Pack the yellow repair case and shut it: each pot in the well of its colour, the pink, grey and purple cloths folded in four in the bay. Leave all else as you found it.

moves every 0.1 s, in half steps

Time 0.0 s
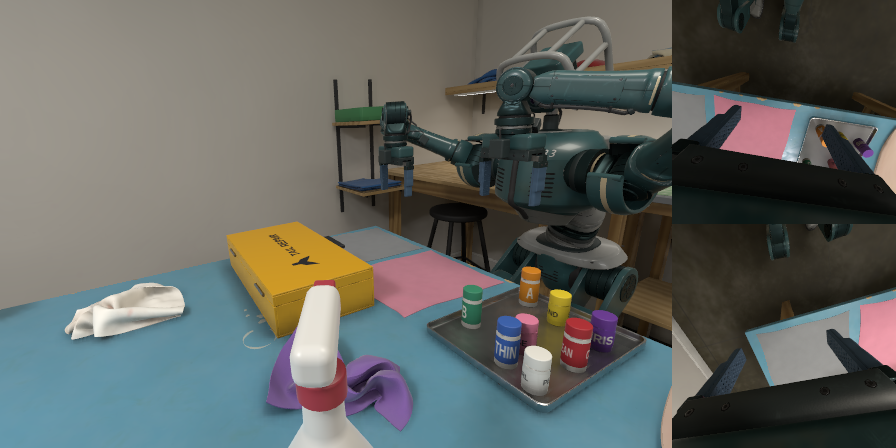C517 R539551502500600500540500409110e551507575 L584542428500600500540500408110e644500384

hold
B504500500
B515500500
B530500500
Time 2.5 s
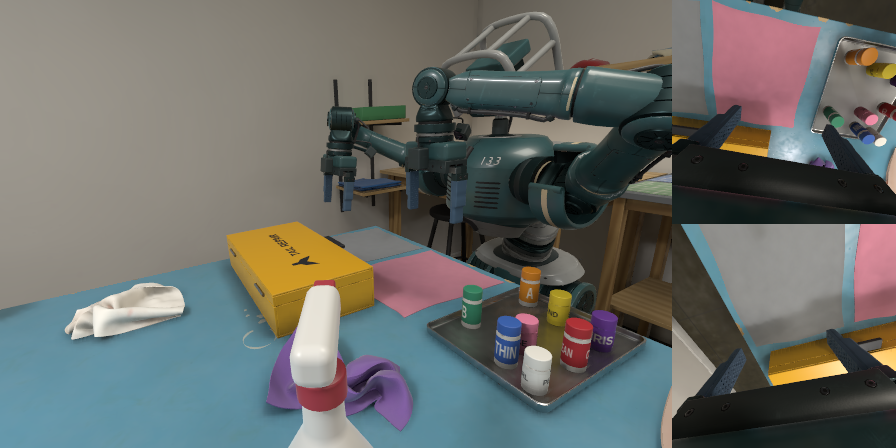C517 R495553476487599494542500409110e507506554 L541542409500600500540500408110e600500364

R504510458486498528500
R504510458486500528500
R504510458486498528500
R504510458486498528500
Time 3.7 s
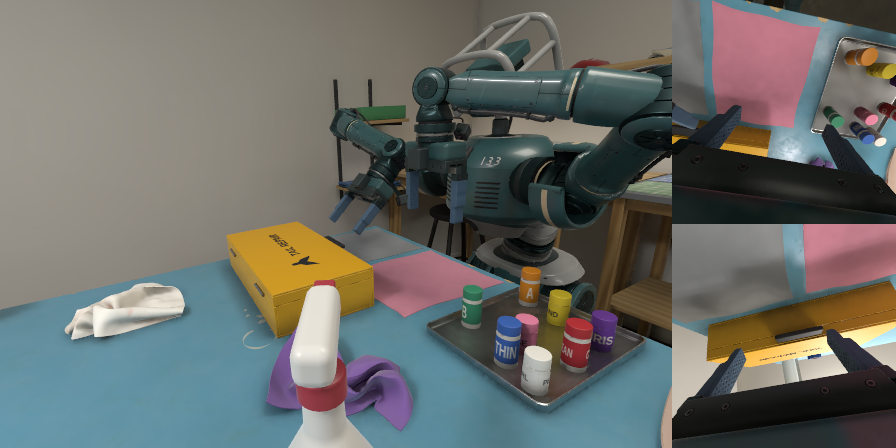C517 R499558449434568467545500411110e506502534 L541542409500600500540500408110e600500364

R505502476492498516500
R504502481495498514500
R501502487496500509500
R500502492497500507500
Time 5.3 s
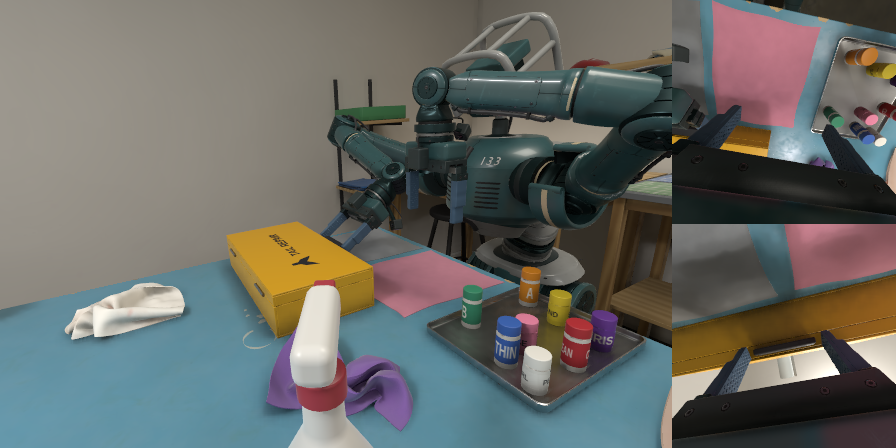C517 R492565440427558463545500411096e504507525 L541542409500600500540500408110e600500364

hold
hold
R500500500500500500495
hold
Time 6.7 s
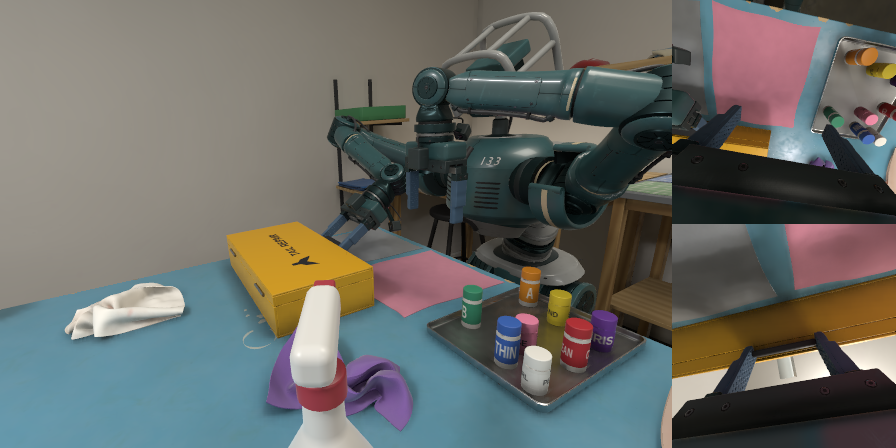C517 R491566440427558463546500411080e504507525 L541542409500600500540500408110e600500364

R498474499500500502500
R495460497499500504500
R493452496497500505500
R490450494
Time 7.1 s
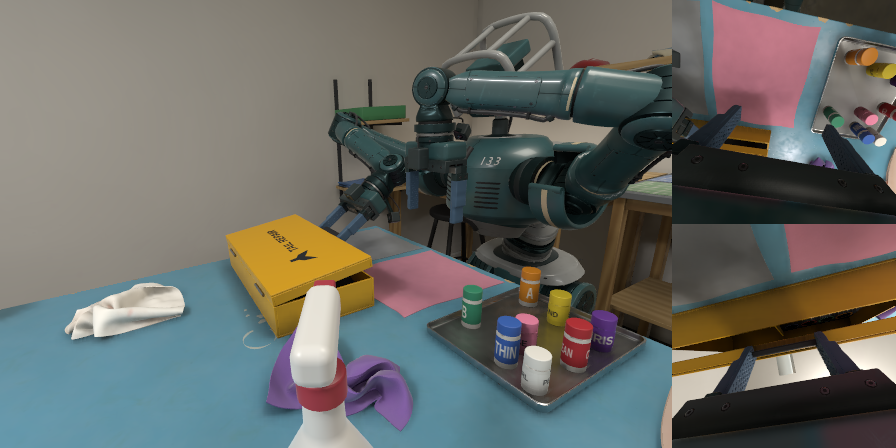C517 R491560440427557462546500411080e505504527 L541542409500600500540500408110e600500364

R486450493499500504500e512474509
R484452492497500505500
R482452492
R481456490499500502500
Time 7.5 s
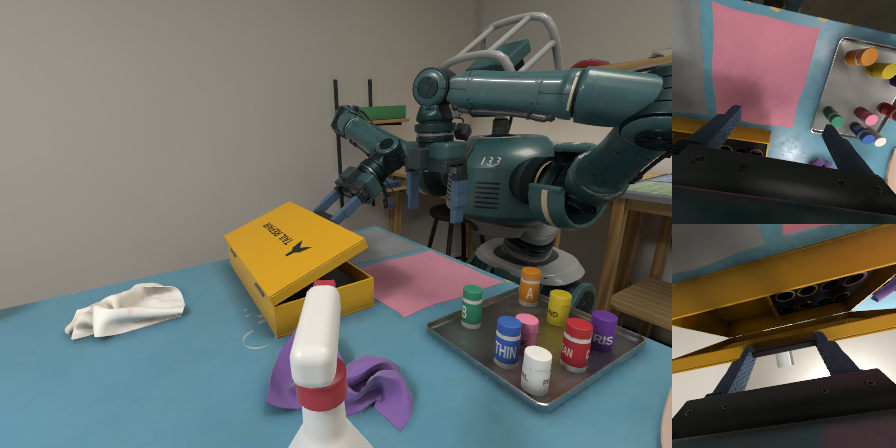C517 R487548438426555462546500411080e507499528 L541542409500600500540500408110e600500364

R477456489499500504500
R474458487
R472458486499500504500
R472462484497500505500
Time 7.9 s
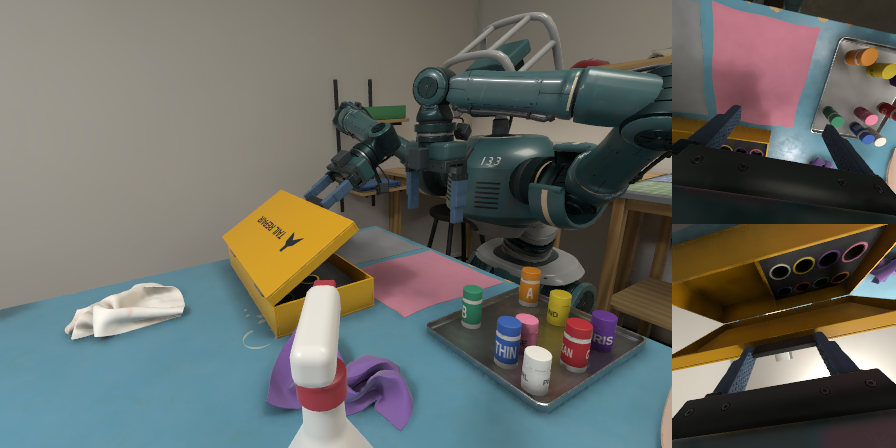C517 R483540436425554461546500411080e509497529 L541542409500600500540500408110e600500364

R470464485
R467466483499500504500
R465466482
R465470482499500502500
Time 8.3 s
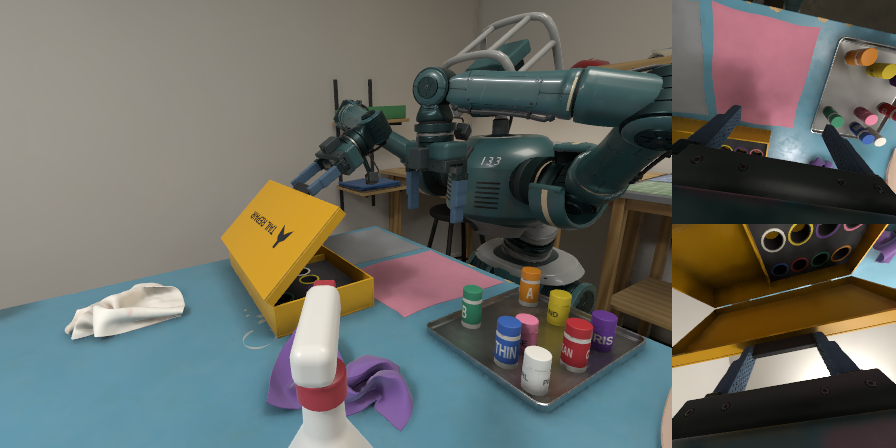C517 R476531432424551461546500411080e509496528 L541542409500600500540500408110e600500364

R467476483499500502500
R470480485499500504500
R474486487
R483494490499500502500
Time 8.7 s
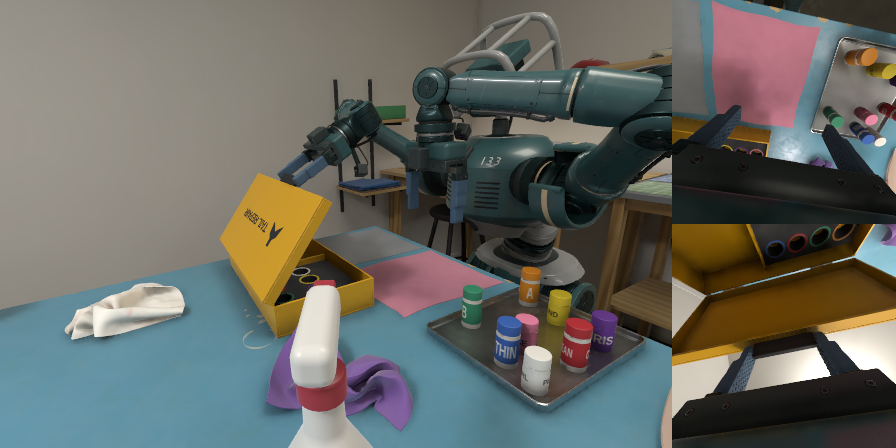C517 R470525429423550460546500411080e510496526 L541542409500600500540500408110e600500364

R490500494
hold
hold
hold
R491498496
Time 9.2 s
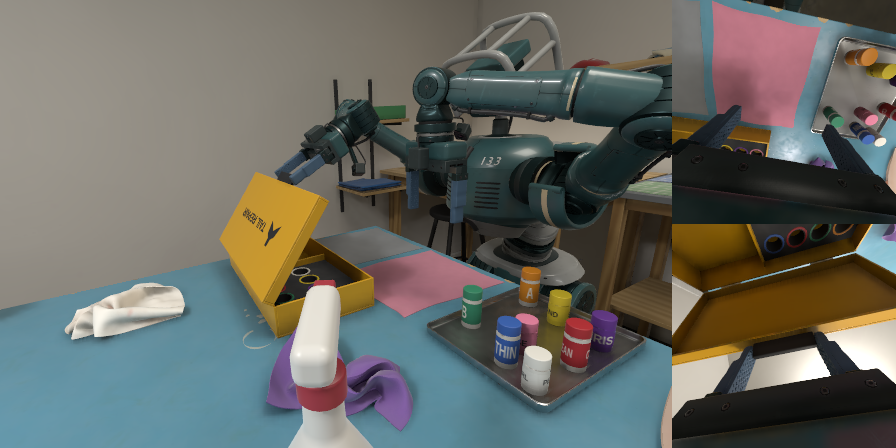C517 R469525429423550460546500411080e510496525 L541542409500600500540500408110e600500364

R484490492
R474484486499500502500
R467480481497500505500
R462480478
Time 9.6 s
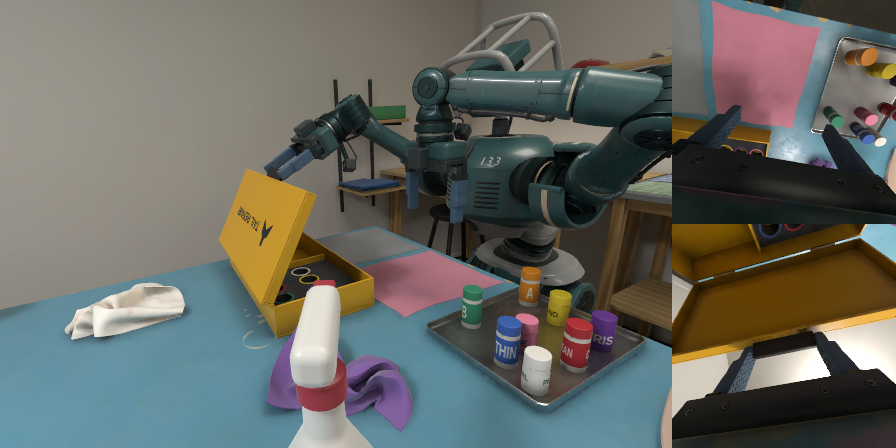C517 R465522426422549460546500411080e510496523 L541542409500600500540500408110e600500364

R460484479499500504500
R460486479499500504500
R460488479
R460490477499500502500
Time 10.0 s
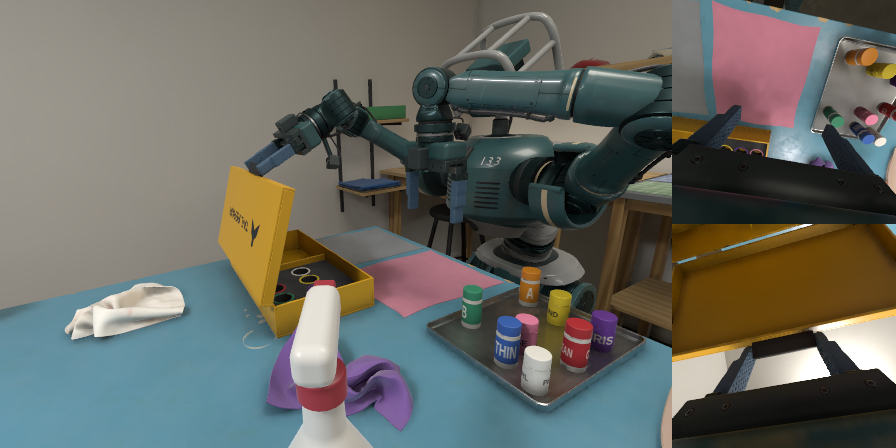C517 R455518421422547459546500411080e510498518 L541542409500600500540500408110e600500364

R458494477497500505500
R458496477
R458498477
R458502477499500502500
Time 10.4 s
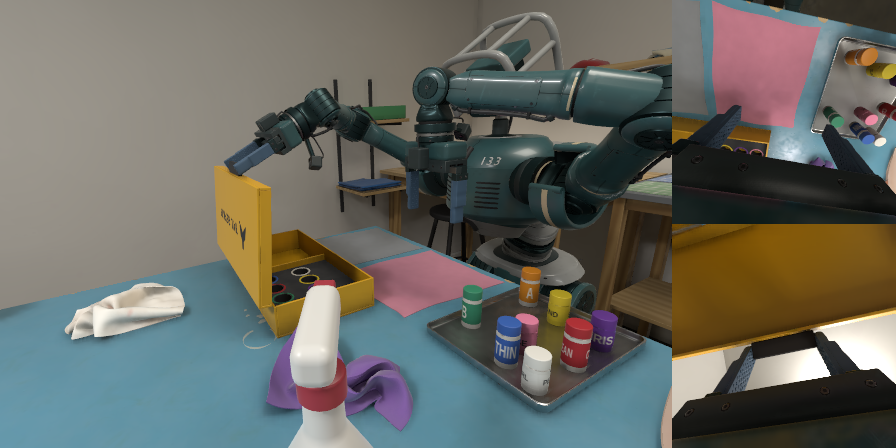C517 R447517417421546459546500411080e510501511 L541542409500600500540500408110e600500364

R460504477
R464504480499500502500
R472506484499500502500
R481506490499500502500
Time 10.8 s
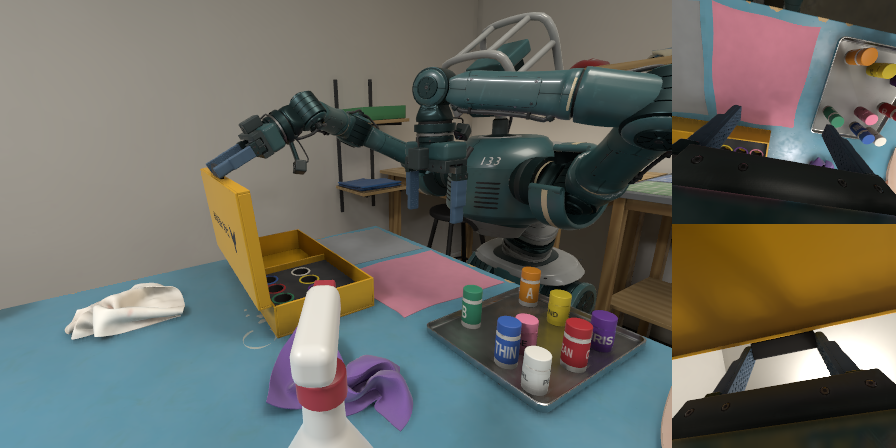C517 R439517413420544459546500411080e510505505 L541542409500600500540500408110e600500364

R490504494
R495504497
hold
hold
R500504498500500500520
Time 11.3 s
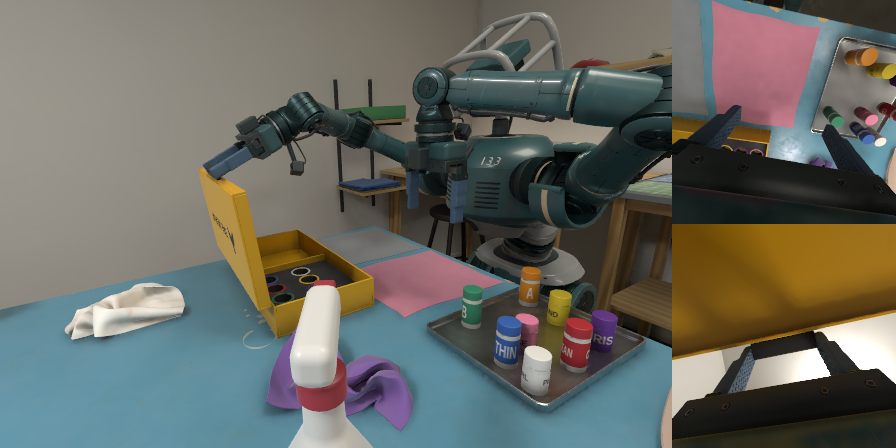C517 R438517413420543459546500411080e510505504 L541542409500600500540500408110e600500364

hold
R500502500
hold
hold
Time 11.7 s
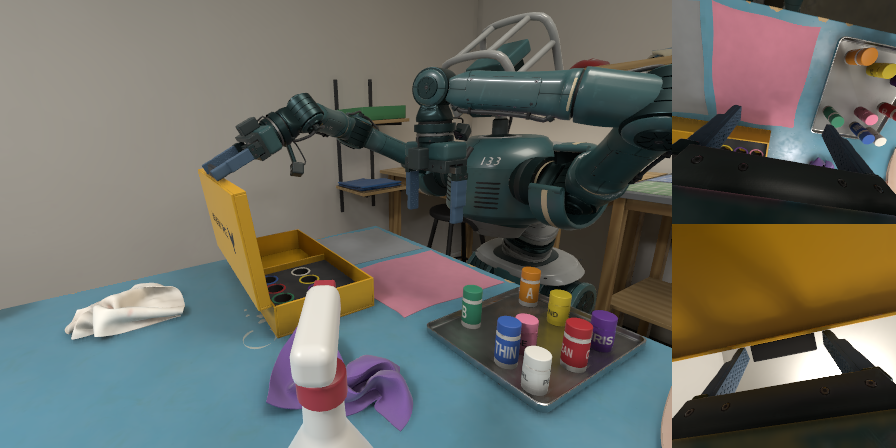C517 R438518413420543459546500411100e510506504 L541542409500600500540500408110e600500364

hold
R509494504 L501502496500500500494
R519490510501500498500 L502504491499500502500
R533484517503500495500 L503508487497500505500
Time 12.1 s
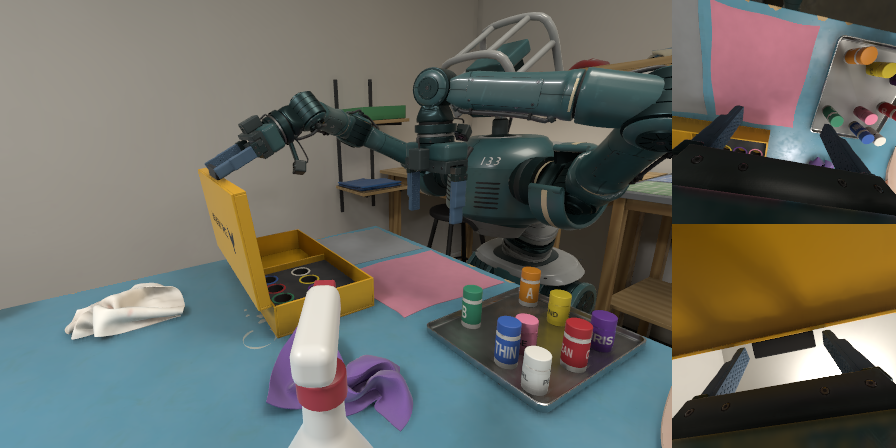C517 R440517413420544459546500411100e510504505 L541543408499600499540500408104e601501364

R540480523503500493500 L504510483497498505494
R550480531504500493500 L507512476497498507500
R552486539506500490500 L506512474497498507494
R550500548507494488500 L508514471496498507500
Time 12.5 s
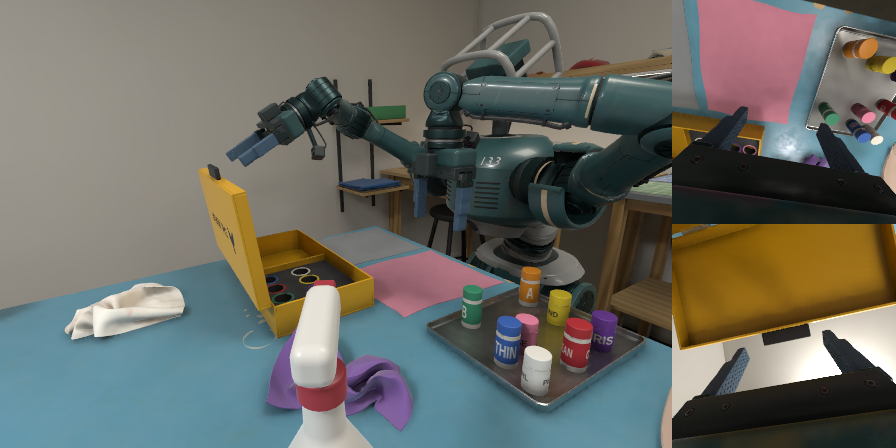C517 R450513420423549460546500411100e511499513 L542545403495600497541500409092e605503361

R544514555509490488500 L506514472496498507494
R537526563511488487500e490492572 L506514472496498509500
R534536566511488485500e491498574 L508514471496498509494
R532538566511488485500 L508514471496498507500
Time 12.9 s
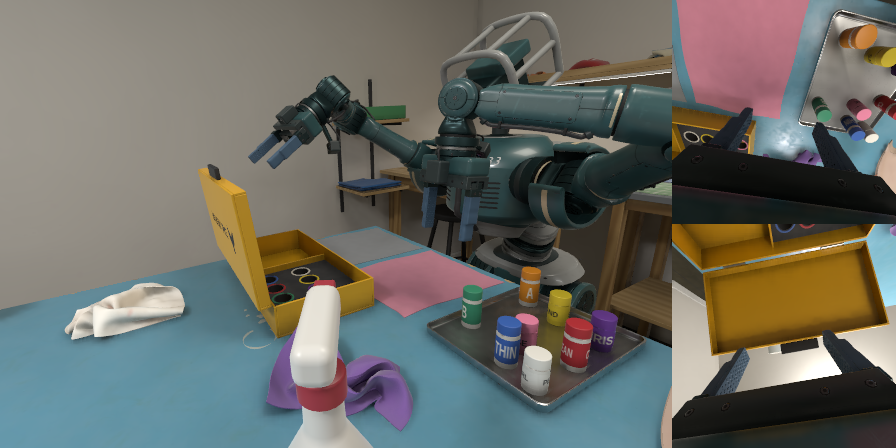C517 R458516431430558458552502415100e509497529 L543548398489599495542500409082e611507358

R532540566511488485500 L506514472496498507494
R532540568513488485500 L505514470496498507500
R532538566513488487500 L507514470496500509494
R532538566511488487500 L508514471496500509500
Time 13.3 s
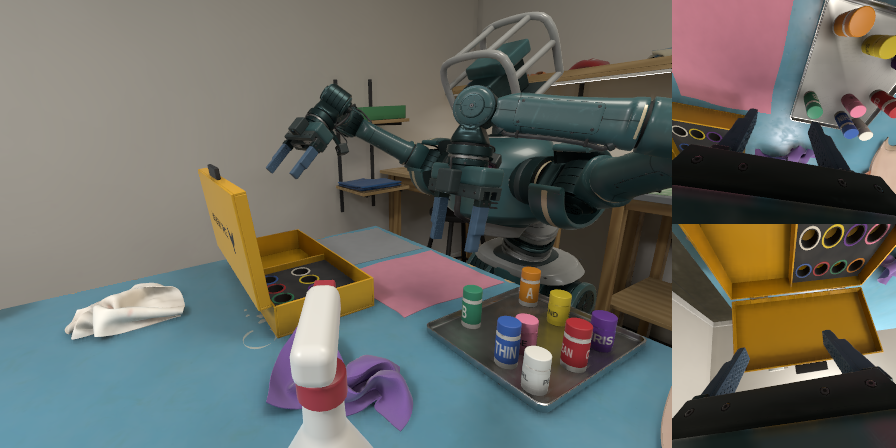C517 R465524445440568458560502420100e508500543 L544551392483598492543500410070e617511356

R532538568511488485500 L508514471496498507494
R532538568511488485500 L506512472496498507500
R532538568511488485500 L506514472496498507494
R532536566511488487500 L508514471496498507500
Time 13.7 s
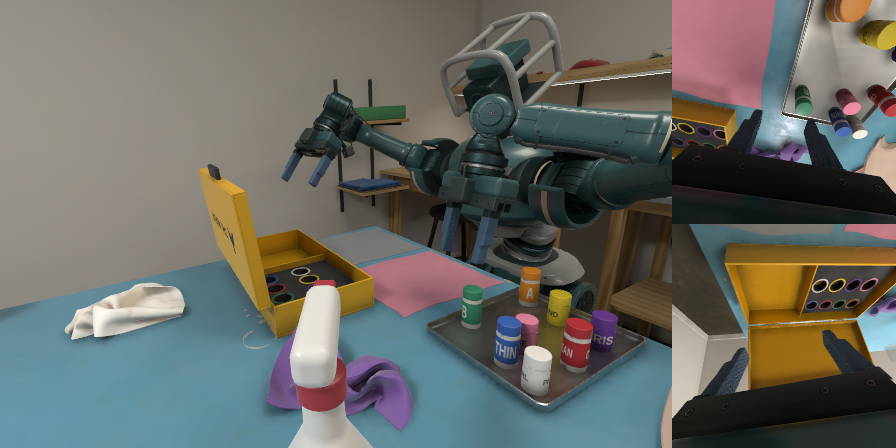C517 R474533461452577458568502427100e509505557 L546554385477597488544500410056e622516354

R532536564511490487500 L508512471496498507494e530514497
R530532557511490487500 L507512476496498507500
R524526550510492489500 L506510480497498507497
R518522541506494492500 L504508483497498505500
